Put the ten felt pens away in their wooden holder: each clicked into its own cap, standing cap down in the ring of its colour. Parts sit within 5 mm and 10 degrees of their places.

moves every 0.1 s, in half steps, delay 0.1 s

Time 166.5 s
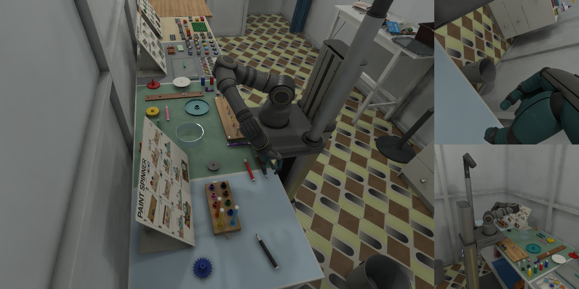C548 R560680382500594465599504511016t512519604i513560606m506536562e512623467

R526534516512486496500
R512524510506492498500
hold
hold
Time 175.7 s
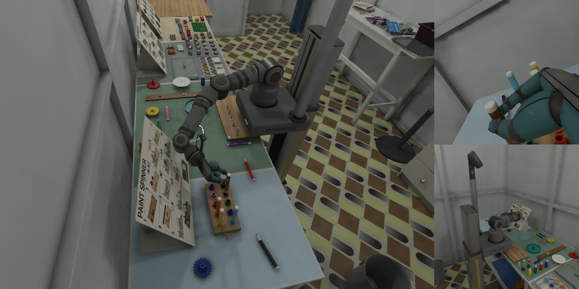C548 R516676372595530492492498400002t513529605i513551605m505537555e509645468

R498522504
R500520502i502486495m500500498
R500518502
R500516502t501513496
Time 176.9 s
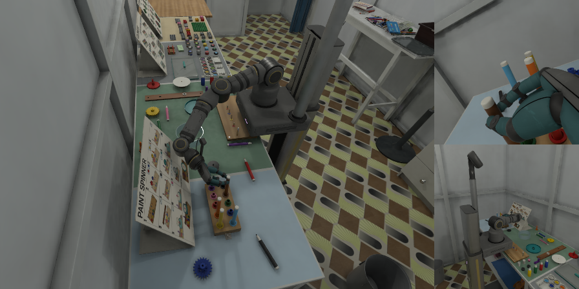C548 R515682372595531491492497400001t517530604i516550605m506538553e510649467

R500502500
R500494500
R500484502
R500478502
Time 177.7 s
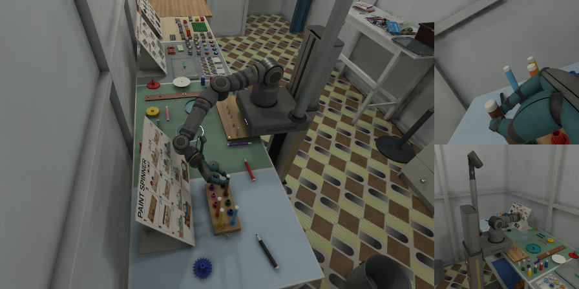C548 R515679372595531492492497400001t513530604i513550605m506538553e509646468

hold
hold
R500508502500500498500
R500514502t500510497i502490497
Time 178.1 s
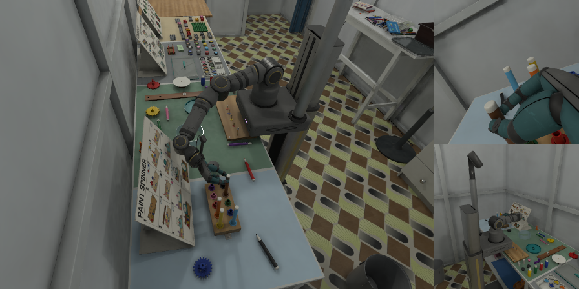C548 R515679372595531492492497400002t513529604i513550605m506538552e509646468

R500514502t500503499i501497499
Rt500499500i500501500
R500502502t500499500
Rt500498500i500501500
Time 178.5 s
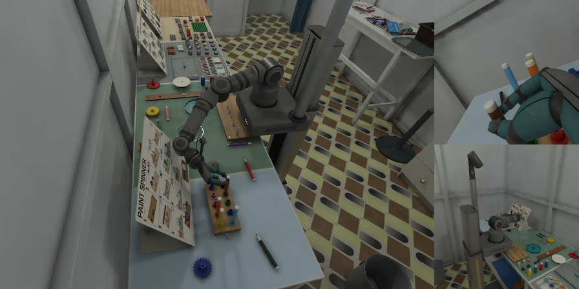C548 R515681372595530492492497400004t513528604i513551605m506538552e509648468

Rt500498500i500502500
Rt500493500i500506500m500500501
Rt500492500i500508500m500499505
Ri500505500m500499507
Rm500499506
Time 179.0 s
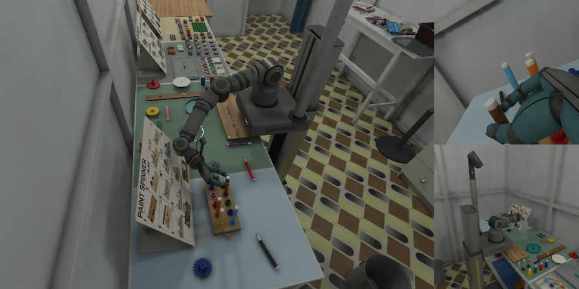C548 R515681372595530492492497400012t513522605i513557605m506538554e509648468

Rm500500505
Rm500500504
hold
R500498502
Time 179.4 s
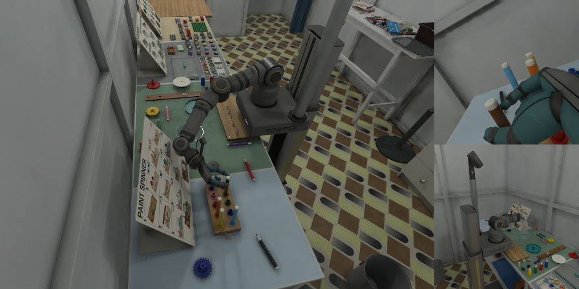C548 R515681372595530492492497400016t513519604i513559605m506537561e509648468

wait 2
R500482502
R500464500
R498438496502504502500
R494422488502508506500
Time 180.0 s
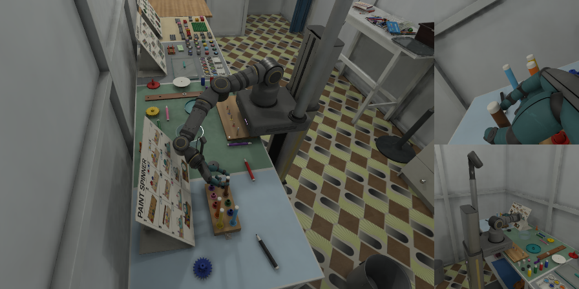C548 R516679372595530492492497400016t513519605i513559605m506537562e509647468

R488418476506516514500
R486426460508524522500
R481446450510532526500
R481468444510536530500
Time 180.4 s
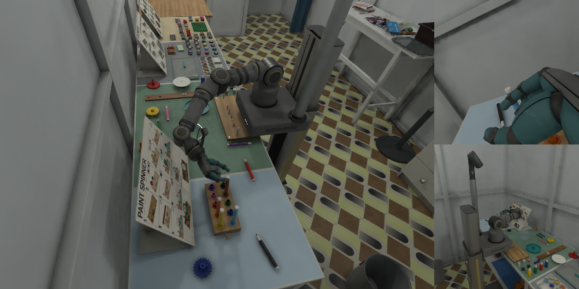C548 R514667368592537486485500401016t513519605i513559605m506537562e508637470

R481486442510536530500
R481500442510536530500
R483514446510534528500
R485524452508530526500
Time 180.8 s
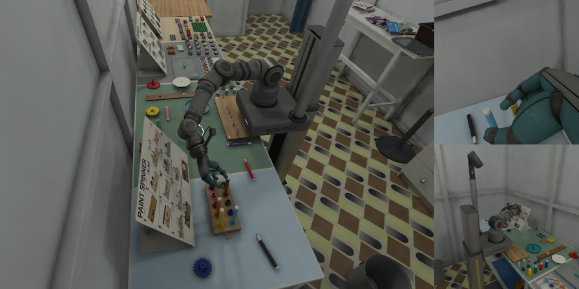C548 R510663358580553471465502406016t513519605i513559605m506537562e510627468

R488532466506522520500
R492534480504514512500
R496524492
hold
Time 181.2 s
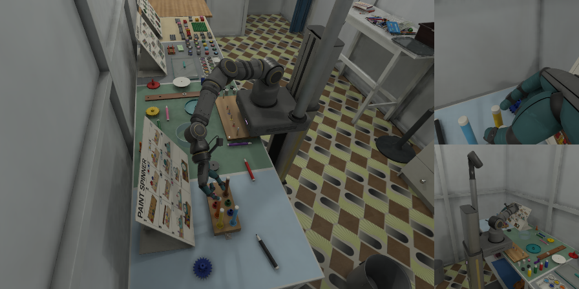C548 R508669351568563463452501412016t513519605i513559605m506537562e513624464

hold
hold
hold
R498504502
R498514502t500502500i500499500
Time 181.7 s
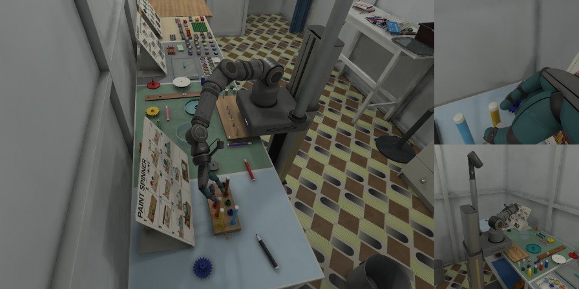C548 R508670350567564463451501413016t513519605i513559605m506537562e513625464

R498528502t500505499i500497499
R500540502t500502500i500499500
R500542502t499504500i499497500
R500538502
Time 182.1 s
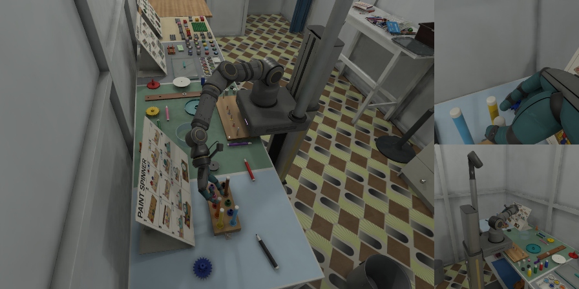C548 R508674350567564463451501413013t513522604i513557605m506537562e513627463

R500524504t500504500i500496500
R500512504t500504500i500496500
Rt500504500i500496500
Rt500504500i500496500
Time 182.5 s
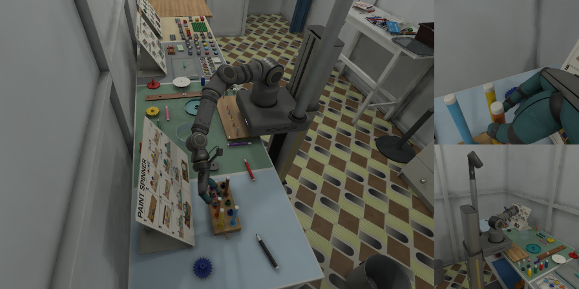C548 R508680350567564463451501413007t513525604i513554605m506537562e512630463

Rt500504500i500496500
Rt500501500i500499500
Rt501505498i501495498m500500499
Rt501509497i502491497m500500497
R500500500t502517493i503483493
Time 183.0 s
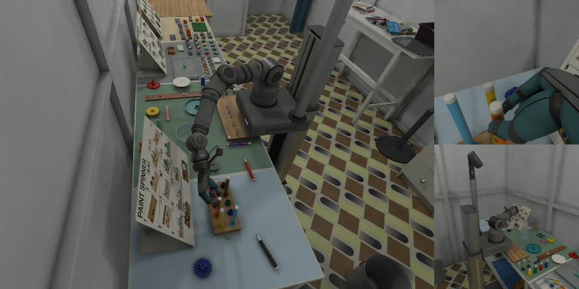C548 R508680350567564463451501413004t513528605i513552605m506537562e512630463

R500504500500500502500t503526488i505475488m500500497
R500508500t503527486i505474486m500500497
R498512502t503524489i505476488
R498514502t502520492i504480491m500500497
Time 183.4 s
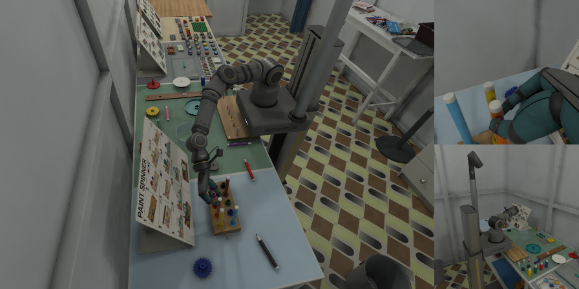C548 R508680350567564463451500413001t513530604i513550605m506537558e513631463

R500516502t501523490i504477489
R500518502500500500500t501526488i505475487m500500498
R502520502t501527487i505474486m500500498
Rm500500498
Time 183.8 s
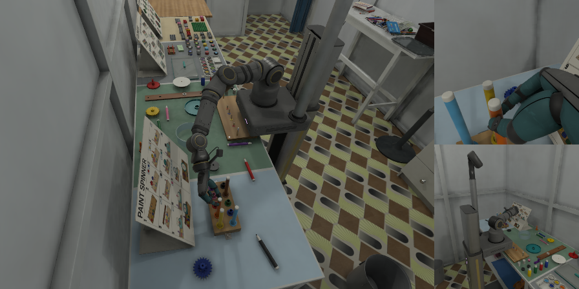C548 R508681350567564462451500413001t515530604i514550605m506537556e512631463

Rm500500498
R500510500m500501498
R500500500
R500490500
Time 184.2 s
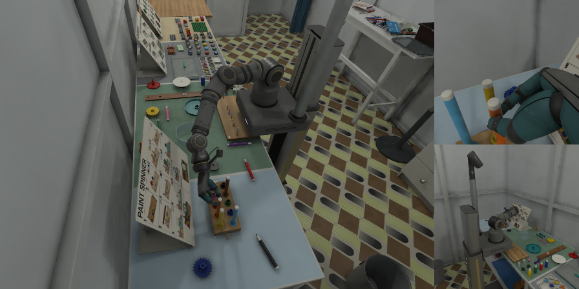C548 R507681350567564462451499413001t516530604i514549605m506538553e512632463

R502482502
R502480502
R500482502t501524488i504476488
Rt500517493i503483493
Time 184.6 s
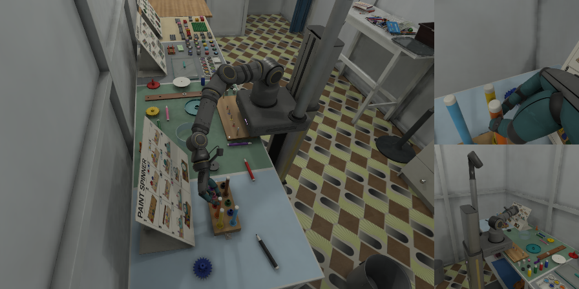C548 R508679350567564462451500413001t514530604i514549605m506538552e512630463

Rt499511496i501488496
hold
Rt500514495i500484493
Rt501511496i503487495
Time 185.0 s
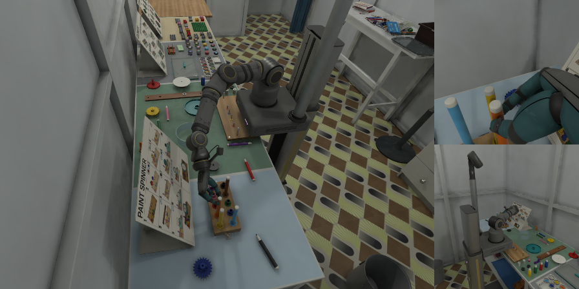C548 R508678350567564463451500413002t512530604i513551605m506538552e513629463

R500504504
R500512504500500498500i502488496
R500514504t500505498i500494498
Rt499500500i499500500
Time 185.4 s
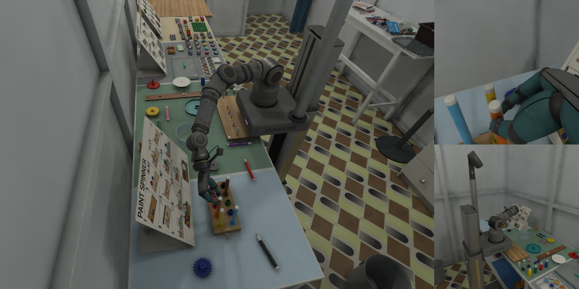C548 R508679350567564463451501413002t513530604i514551605m506538552e512630463

Rt500499500i500501500
Rt500499500i500502500
Rt500498500i500502500
Rt500497500i500503500
Rt500492500i500507500m500500502
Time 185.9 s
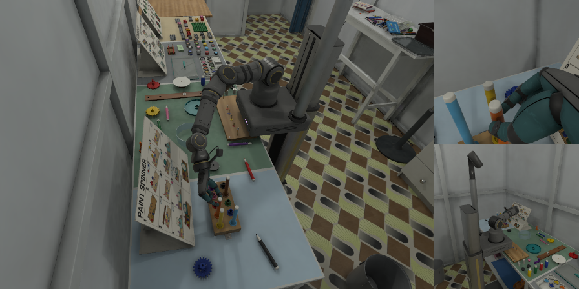C548 R508680350567564463451501413006t512527604i513553605m506538552e512631463

Ri499505500m500498506
Ri500504500m500499507
Rm500499506
Ri500501500m499500504
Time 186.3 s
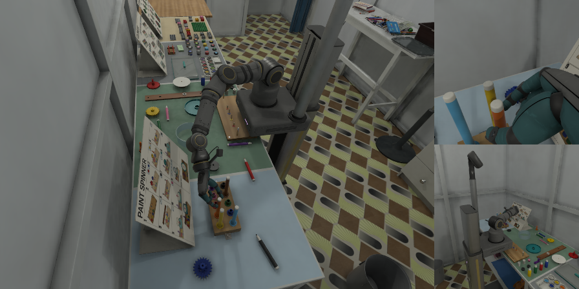C548 R508680350567564463451501413015t512520604i513559605m506537558e512631463

Rm499500503
Rt501499501
Rm500500501
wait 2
R498484504
R496468508
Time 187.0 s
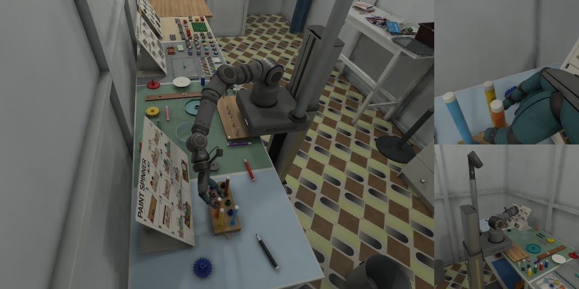C548 R508680350567564463451501413017t513519605i513560605m505536562e512631463

R488448522500504502500e492464526
R479440542502506502500e489450546
R461442570504512504500e483438570
R447452595506514504500
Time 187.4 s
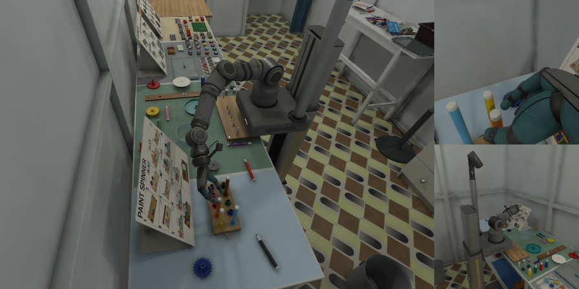C548 R506674353566564462449500414017t513519605i513560605m505536562e511626467

R437466611506518504500
R433476619508518504500
R433484621508520506500
R433490621508518506500
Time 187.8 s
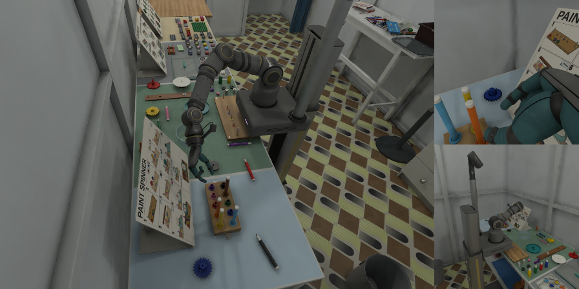C548 R497667369560567458441502419017t513519605i513560605m505536562e509615482

R433496621508518506500
R431498621508518506500
R431502621508520506500
R431504621508520506500
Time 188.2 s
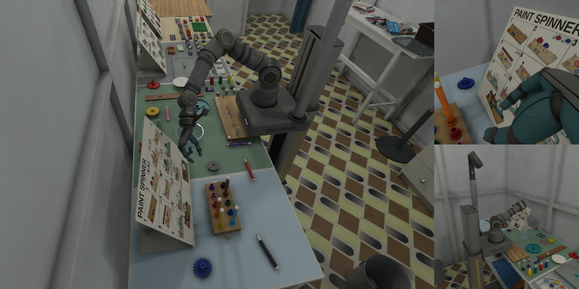C548 R485666389553571454432503426017t513519605i513560605m505536562e511608497

R433506621508520504500
R433508621508518504500
R433510621508518506500
R433514619508520506500
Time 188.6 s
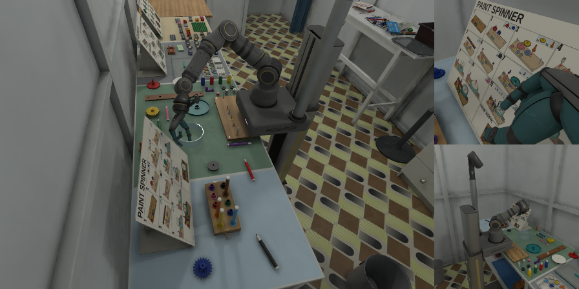C548 R474667409545575452424504435017t513519605i513560605m505536562e514604509

R433516619508520506500
R433518619508520506500
R433520619508520506500
R433522619508520506500
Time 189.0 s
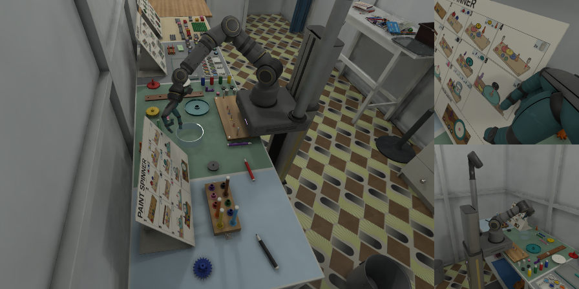C548 R462670429537579450417503444017t513519605i513560605m505536562e518603519

R433524617506520506500
R433526617506518506500
R435532615508518506500
R435536615508518506500
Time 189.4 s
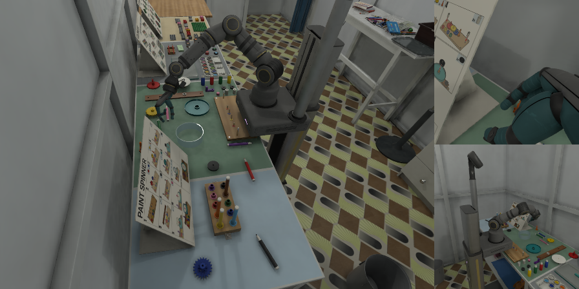C548 R451674449528582449411502454017t513519605i513560605m505536562e520605526

R437542613508520506500
R437548611506520506500
R441558603506518506500
R447568591506516504500
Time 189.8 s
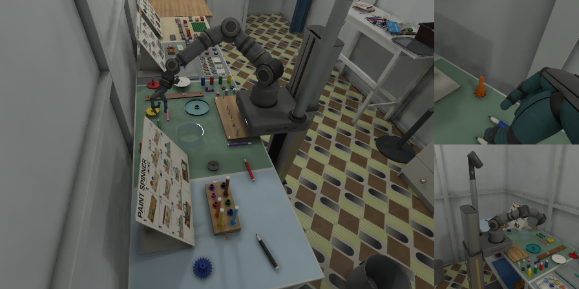C548 R440681468520584450407501464017t513519605i513560605m505536562e520610530

R461574568506512504500
R475572546504508502500
R488562522
R496548510
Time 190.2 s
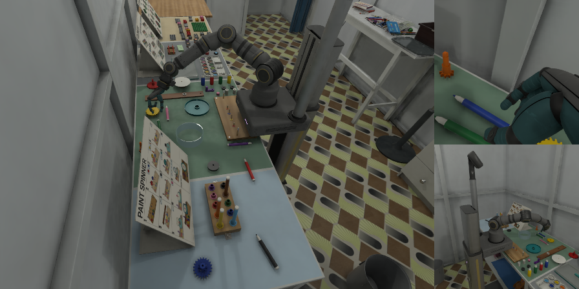C548 R432693481515586452404500471017t513519605i513560605m505536562e517619533

R498530502
hold
hold
hold
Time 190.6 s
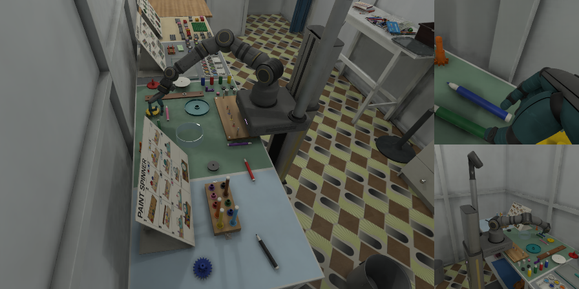C548 R431699482514586452404500472017t513519605i513560605m505536562e516624534

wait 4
R502498498
hold
hold
R500500500
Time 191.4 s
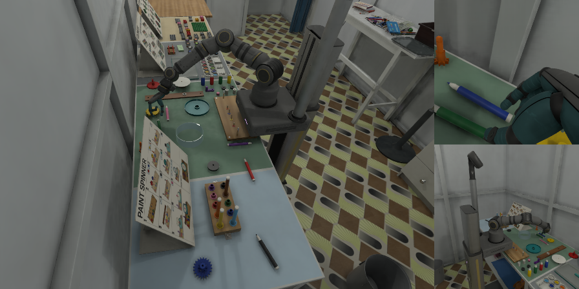C548 R432699482514586452404500472017t513519605i513560605m505536562e516623534

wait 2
R500524500t500503500i500499500
R500546500t500507499i500495499m500500499
R500562500t500503500i500498500m500500501
R500560500t500503499i500498499m500500501
R502546500t500506498i500495499m500500499
